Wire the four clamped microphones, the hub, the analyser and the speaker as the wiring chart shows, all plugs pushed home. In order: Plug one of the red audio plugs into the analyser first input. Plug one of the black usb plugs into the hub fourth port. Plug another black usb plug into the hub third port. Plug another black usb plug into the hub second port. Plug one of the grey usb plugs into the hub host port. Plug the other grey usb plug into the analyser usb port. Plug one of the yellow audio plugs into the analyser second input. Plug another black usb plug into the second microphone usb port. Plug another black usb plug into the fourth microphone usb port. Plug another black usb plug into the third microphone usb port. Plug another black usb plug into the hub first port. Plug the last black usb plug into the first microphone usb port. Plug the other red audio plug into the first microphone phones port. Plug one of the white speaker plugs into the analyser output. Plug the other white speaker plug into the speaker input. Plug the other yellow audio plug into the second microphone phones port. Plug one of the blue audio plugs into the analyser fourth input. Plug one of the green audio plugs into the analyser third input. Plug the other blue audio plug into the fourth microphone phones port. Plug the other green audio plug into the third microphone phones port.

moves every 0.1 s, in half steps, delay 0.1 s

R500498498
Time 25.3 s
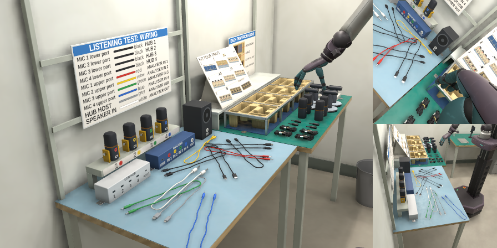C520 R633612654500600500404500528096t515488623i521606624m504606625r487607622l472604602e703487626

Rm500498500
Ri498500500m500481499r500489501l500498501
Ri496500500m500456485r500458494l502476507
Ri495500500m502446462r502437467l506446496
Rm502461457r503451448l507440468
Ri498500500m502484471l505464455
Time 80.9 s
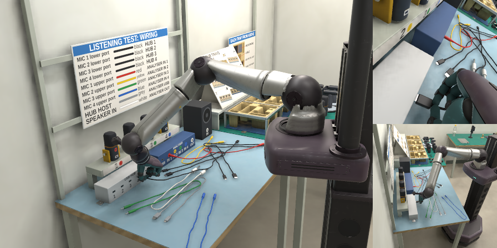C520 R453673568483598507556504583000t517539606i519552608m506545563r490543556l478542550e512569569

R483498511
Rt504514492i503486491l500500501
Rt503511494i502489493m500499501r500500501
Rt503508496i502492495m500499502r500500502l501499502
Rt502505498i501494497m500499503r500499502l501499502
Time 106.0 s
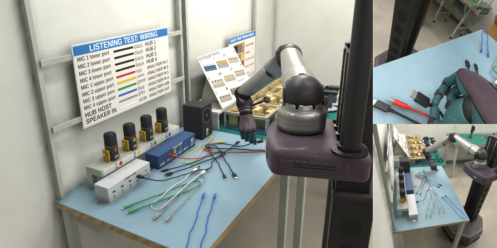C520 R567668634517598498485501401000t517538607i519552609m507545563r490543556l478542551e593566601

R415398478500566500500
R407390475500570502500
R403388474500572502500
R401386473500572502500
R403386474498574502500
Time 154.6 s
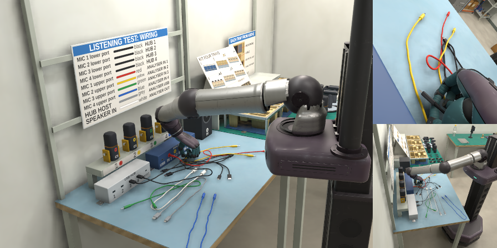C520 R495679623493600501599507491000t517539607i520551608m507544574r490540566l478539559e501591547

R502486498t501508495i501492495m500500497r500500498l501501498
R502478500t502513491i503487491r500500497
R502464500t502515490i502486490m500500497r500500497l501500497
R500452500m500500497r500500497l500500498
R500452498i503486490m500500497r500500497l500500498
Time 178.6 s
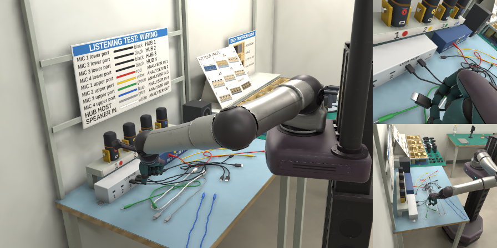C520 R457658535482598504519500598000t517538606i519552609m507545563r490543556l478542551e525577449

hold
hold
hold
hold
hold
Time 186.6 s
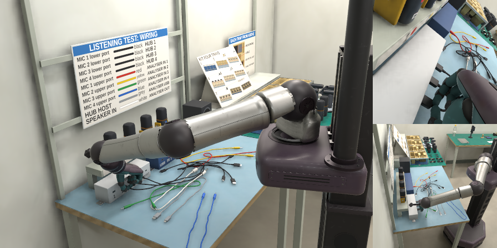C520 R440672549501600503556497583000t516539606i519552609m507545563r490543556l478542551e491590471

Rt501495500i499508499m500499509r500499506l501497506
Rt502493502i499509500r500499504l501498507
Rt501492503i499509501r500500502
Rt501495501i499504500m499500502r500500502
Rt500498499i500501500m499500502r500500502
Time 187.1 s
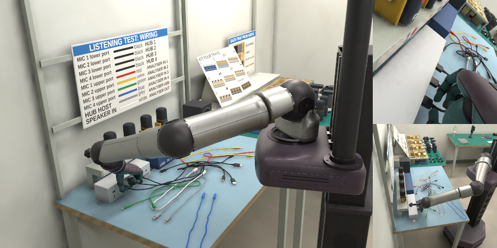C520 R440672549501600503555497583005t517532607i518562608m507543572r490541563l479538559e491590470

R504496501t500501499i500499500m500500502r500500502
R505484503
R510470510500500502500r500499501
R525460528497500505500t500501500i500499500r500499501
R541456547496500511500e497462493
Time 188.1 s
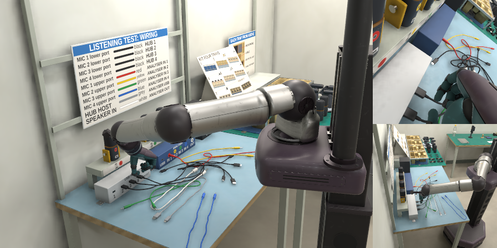C520 R453662566488599497555510583006t518532607i518562608m506543574r490540566l479539559e489575473

R573484580494500521500e488442559
R560486567494500517500
R546488552498500512500
R530492533498500508500
R517496518
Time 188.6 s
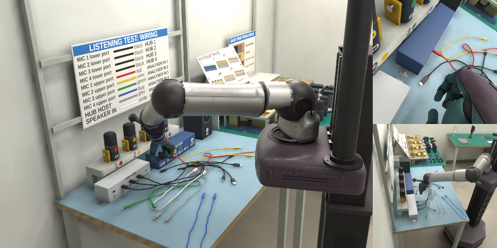C520 R465660579476597493553520582006t518532607i518562608m506543574r490540566l479539559e487566482

hold
hold
hold
hold
Rt512505502i500505503m500500502r500500501
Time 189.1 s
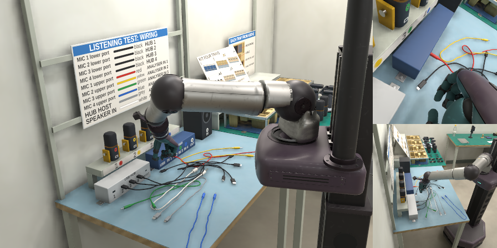C520 R466659581474596492553521582006t518532607i518562608m506543574r490540566l479539559e487564484

Rt534522499i497536510m498512532r499500517l500499504
Rt544539489i504565500m495555551r496527548l497508529
Rt533550475i506563489m498599527r492578545l487543544
Rt506550468i509542480m500594491r494597513l478573526
Rt490536475i507517487r496572482l484569497
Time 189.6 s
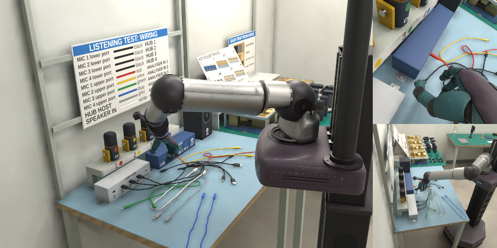C520 R466659581474596492553521582028t566569598i520625612m502600627r486571617l475549593e487564484

Rt490517488i504504496m501511492r500522488l494532489
Rt494503500i502496504m501491507r500503498l500509493
Rt496492510i502486512m500450522r502477514l501495503
Rt491485516i502481515m501405499r505424508l508458511
Rt482480516i502479514m501409456r507404468l517427488
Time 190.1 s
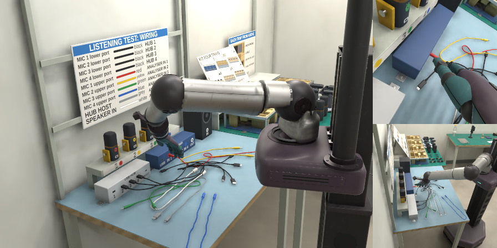C520 R466659581474596492553521582017t556601578i527635605m504631619r483632609l459613594e487564484

Rt480484510m500447442r505433443l516436459
Rt485492503i500492504m500487464r502479451l515472454
Rt494496501i500494503m500499489l504497476
Rt499497501m500500494r500501494l500500494
R502500502m500501495r500500498l500500498
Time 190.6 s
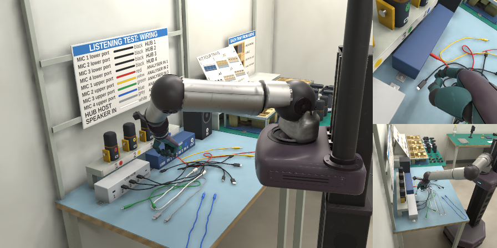C520 R466659581474596492553521582000t533580594i529612621m505539568r490537561l478537558e487564484

R500512510t500498500r500501498
R498526520l500500498
R494542531
R492552537l500501499
R493556533
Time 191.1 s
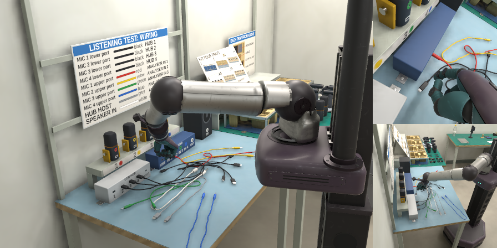C520 R466663584474596492553521582000t533578594i529610621m505540564r490538559l478537555e486567487

R498556522
R500548512
R501538504500500500500
R508524491
R517512477
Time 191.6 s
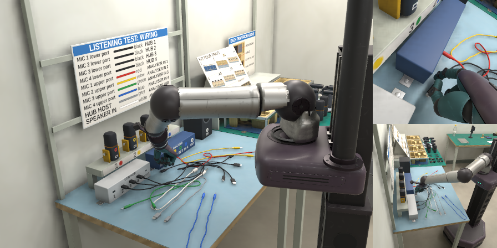C520 R464673588474596492553521582000t533578594i529610621m505540564r490538559l478538555e485574494

R523504466e502494470
R529500459e505490464
R531500457i499499500e505484464
R532500455e507482465
R529498457e506482469
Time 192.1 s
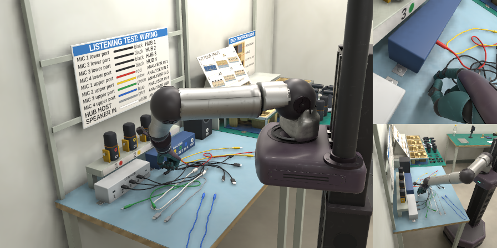C520 R469675581474596493553521582000t533578594i529610621m505540564r490538559l478538555e486572487

R526496464e506486471
R517486479e504488478
R507472493
R501454496
R497440493
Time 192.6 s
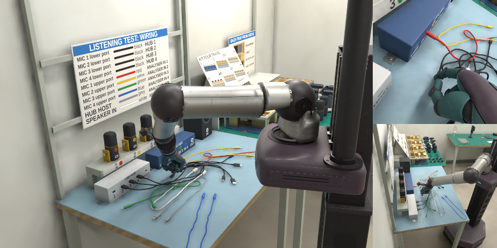C520 R473673576474596492553521582000t533578594i529610621m505540564r490538559l478538555e486569483

R499436487
R500442488
R500460492
R501478496
hold
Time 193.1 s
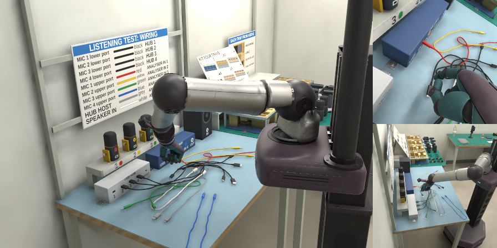C520 R472662574474596492553521582000t533578594i529610621m505540564r490538559l478538555e488562479

R502496500
hold
hold
hold
hold
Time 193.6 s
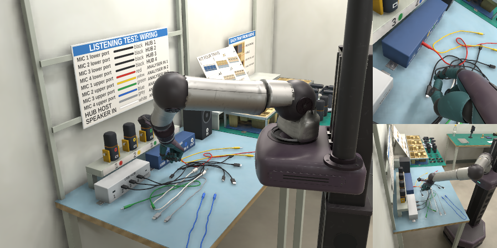C520 R472661574474596492553521582000t533578594i529610621m505540564r490538559l478538555e489561479

Rt500499502
Rt499485516i496499501m501501501r500500501
Rt494460529i491498502m501501505r500500502
Rt489432528i490497503m501502507r500500503l501500502
Rt485429513i492496502m500501506r500502506
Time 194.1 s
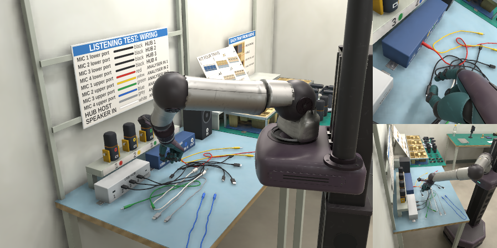C520 R472661574474596492553521582000t531562611i524609622m506541566r490538560l478538555e489561479

Rt488451500i495497501m500502505l501501504
Rt493475495
hold
Rm500501501
R503500505500494500500t500515501i500489502r500500501
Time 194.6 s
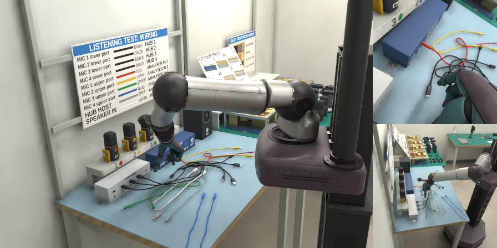C520 R472661574474596492553521582071t515488623i515606624m506543574r490540566l479539559e489561479

R504502509500486498500t500516501
R507504514502474498500t500513498i500487500
R510506520504462499500t500508492i500489492
R513510525506450499500t501511485i500489487e502442568
R518514530506440499500t501510485i501489484e513410617
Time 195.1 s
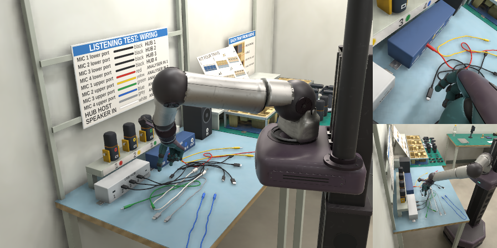C520 R472662575476597490543520588044t516506621i515588624m506544574r490540566l479539559e488558482

R520516531507440497500t501511490i501490490e534380670
R521512529507446497500t500513496i501490495
R513506525509452498500t501513499i501490499
R510500522508454500500i501495500e605414714
R507500526510448502500i501495500
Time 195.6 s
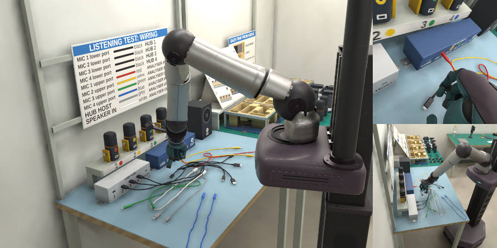C520 R477666581483598486504515599014t517527607i517568608m506544574r490540566l479539559e500533524

R506502530509440504500t500498500i500499500
R507504534509434506500t499496499i501493498m500500499r500501499l500500499
R509506535509430508500t500498500i500497500m500499500r500501500l501500500
R512510533507430507500t500503499i500496499m500500499r500500499
R514512531507430507500t501511496i501492496m500500497r500500497l500501498
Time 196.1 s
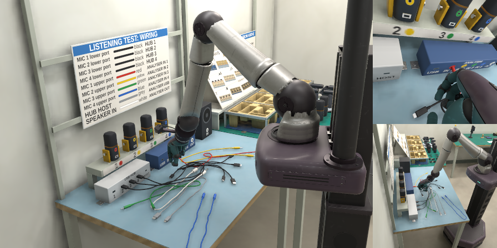C520 R478667587488598486467509594011t517527606i518563607m506543574r490540566l479539559e519531552

R516512530507434507500t500502499i500499500m500500501r500499500l500501500
R517512528505438507500t500499501i499503502m500500502r500500501l500500501
R518512524505446507500
R516510520503454507500
R513510515501462504500i500501500
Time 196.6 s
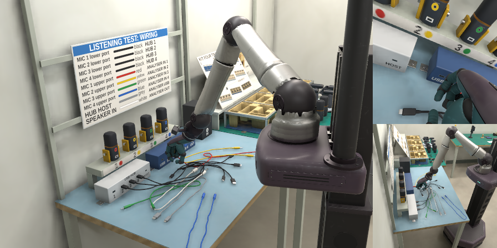C520 R481669594490599486427502568007t518531606i518563608m506543574r490540566l479539559e548540576

R510508512501472504500
R507504506502482502500
hold
R502500498
hold
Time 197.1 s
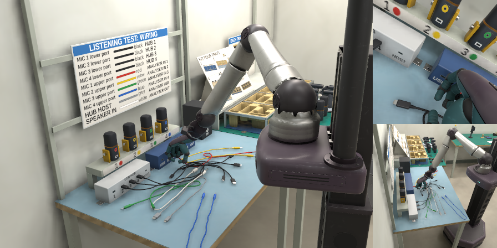C520 R483670596491599486417500555008t518530606i518563608m506543574r490540566l479539560e558545580

hold
hold
hold
hold
R501498494
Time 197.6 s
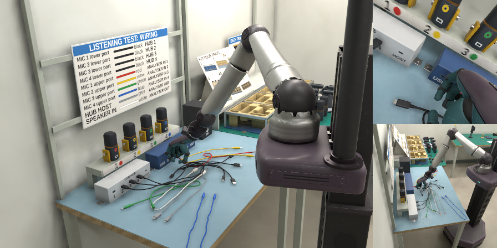C520 R483671596490598486417500555008t518530606i518563608m506543574r490540566l479539560e558546581

hold
hold
hold
hold
R496508489500492500500t500502499i500498499
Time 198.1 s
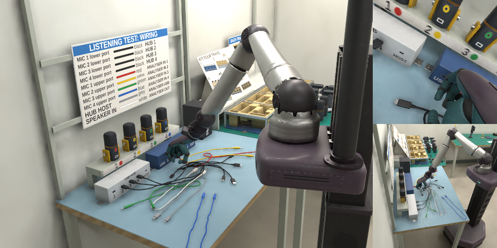C520 R482671596490598486417500555008t518530606i518563608m506543574r490540566l479539560e558545580

R491518482500482500500t500504499i500496499m500500497r500500498l500500498
R485532472500472500500t500501500i500499500m500501500r499500500l501500500
R484538470500468502500t500499501i500501501m500500501r500500501l500500501
R487542475500474502500l500500501
R491540482500482502500
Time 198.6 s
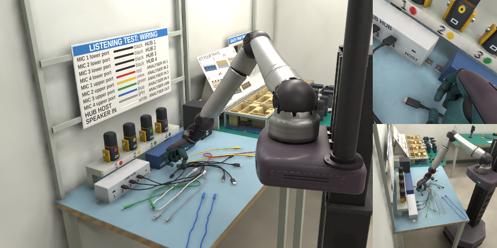C520 R480675592493598484410500544006t518532606i518562608m506544574r490540566l479539559e560552583

R496530489
R499518494500496500500
hold
hold
hold
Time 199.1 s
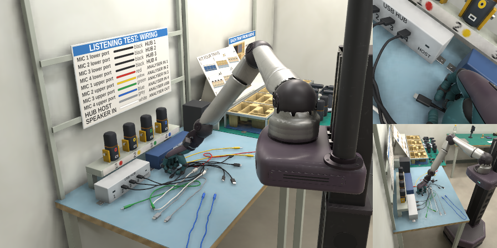C520 R479681590494598483407500537007t518531606i518563608m506543574r490540566l479539560e562560585

R500498498t500505500i500495500
hold
Ri501495500
Ri501495500
Rt500501500i501495500
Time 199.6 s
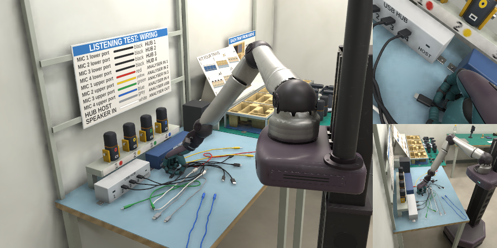C520 R479681590494598483407500537000t518536606i518558608m506543574r490540566l479539560e562560585

Rt500496500i500495500
Rt500500499i500497498r500500499
Rt501507496i501493495m500500498r500500498l500500498
Rt502514493i503489492m500500497r500500497l501500497
Rt502515492i503487492m500500497r500500497
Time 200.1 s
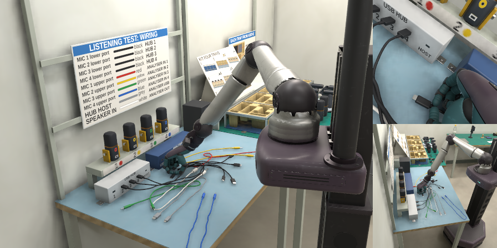C520 R479681590494598483407500537000t518536606i519552607m506543573r490540565l478539558e562560585

R502496498m500500497r500500497l501501497
R502492498t502516491i503486491m500500497r500500497
R502486498m500500497r500500497l500500498
R500478498t502517490m500500497r500500497l500500498
R500466498
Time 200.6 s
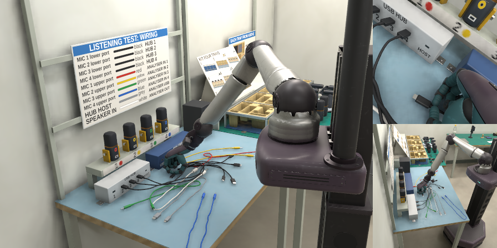C520 R479680590494598483407500537000t518537607i519552608m506543569r490540561l479540555e562559585

R500452498i503485489m500500497r500501498l500501498
R502450498
hold
Rm500501498r500501498l500501499
hold
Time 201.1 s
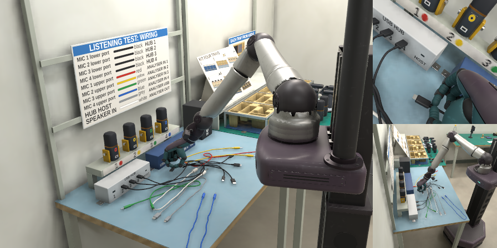C520 R479672590494598483407500537000t518537607i519552608m507543565r490541558l478541552e564553584

hold
Rm500501499r499502499l500500499
R502494498
R509478496500494500500
R520456490500490500500
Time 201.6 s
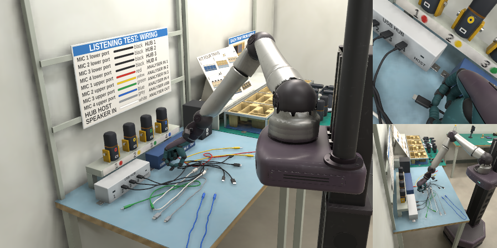C520 R479672590494598483407500537000t518537607i519552608m507545563r490543556l478542551e564552584

R534430485500482500500
R549410480502474500500
R574402478502462500500
R601406476500452500500
R627434479500442500500
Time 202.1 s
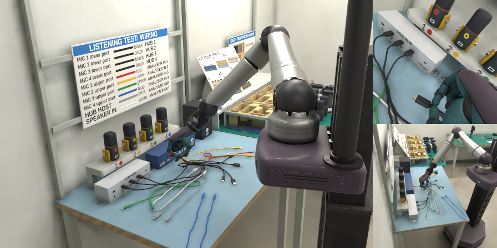C520 R486659587496599483403500524000t518537607i519552608m507545563r490543556l478542551e578546582

R644466483500434500500
R652496484500430502500
R650514486498428502500
R642528484498428502500
R630538484498428500500
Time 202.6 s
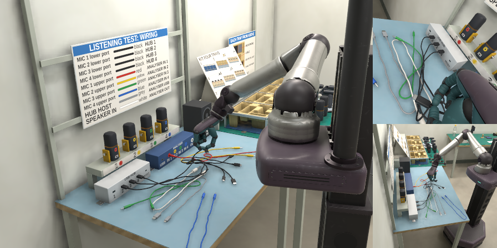C520 R514652584503599484402500481000t518537607i519552608m507545563r490543556l478542551e611557576

R616546483498428500500
R604550483498428500500e513534499
R593554483498428500500e488512510
R586556481500428498500e465492519
R577556481500432498500e454480523
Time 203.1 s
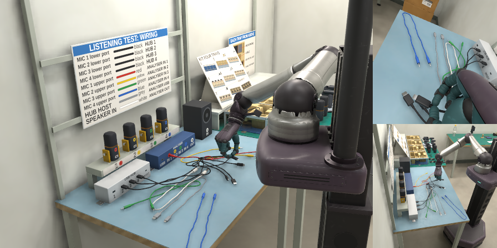C520 R538661581510599487423500436000t518537607i519552608m507545563r490543556l478542551e618566573

R569558484500440498500e459490522
R556562487500452500500e463508521
R543564490500464500500e474524517
R526560493e481534514
R513550495t501513493i502488492e492534509
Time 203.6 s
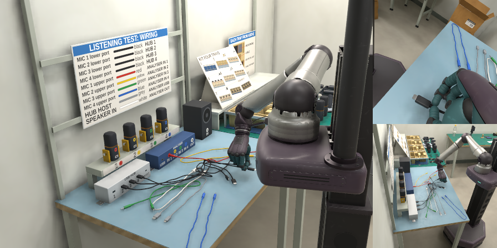C520 R552674579515599492455500411000t518537607i519552608m507545563r490543556l478542551e611567578

R505532497500496498500t501505498i501496498
R501516496t500499500i500501500
Rt500496500i499503500
Rt500494500i499505500
Rt500489501i498513500m500499505r500498504l501499504
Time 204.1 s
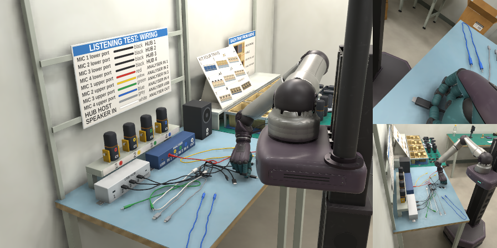C520 R553680578516598493458500409000t518536607i519553608m507545563r490543556l478542551e610570579

Rt500490501i499510500m500498507r500499504l500499503
Rt500491501i499506499m500498507r500498507l501498505
R500498498t501495499m500500506r500500504l500499503
R500492498t501499499m500500504r500501503l500500503
R500486498t500506498m500500503r500500502l500500503
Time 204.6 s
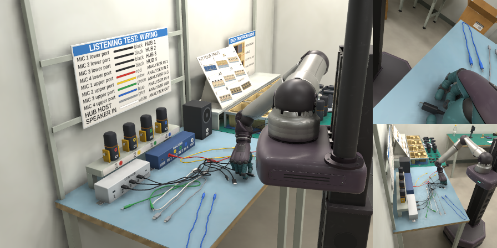C520 R553680578516598493458500409016t517523607i518565608m507543571r490541562l478539556e610570579

R500476498t500507499r500500502l501500502
R496466499
R478452510r500499501l501500501
R460448516t500501501r500499501
R462460517t500500501
